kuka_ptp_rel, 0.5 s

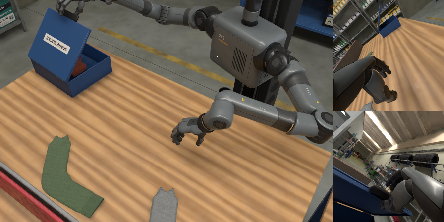R joints 6 68 29 101 65 -45 4, 605 -570 297, 71 -3 -71, 71 -2 71, 40, tips 17 18 124, 26 75 125, 6 73 124, -15 72 121. L joints 39 76 -23 120 100 -71 -15, 523 197 113, -1 0 -100, -45 89 0, 50, tips 17 -14 123, 27 -80 125, 6 -80 124, -16 -80 121. Torso joints 527. Base. Camera 1040 746 1045, -41 -55 -72, -80 60 -1

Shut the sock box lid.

R: PTP_REL {A1 -15.16, A2 -13.36, A3 10.68, A4 9.47, A5 3.10, A6 1.51, A7 -10.12}
R: GRIP(39.5)
R: SET_ring({ring_x 0.1, ring_y 1.5, ring_z 0.2})
L: PTP_REL {A1 0.24, A2 -0.25, A3 -0.22, A4 -0.21, A5 -0.15, A6 -0.10, A7 0.03}
L: GRIP(50.1)
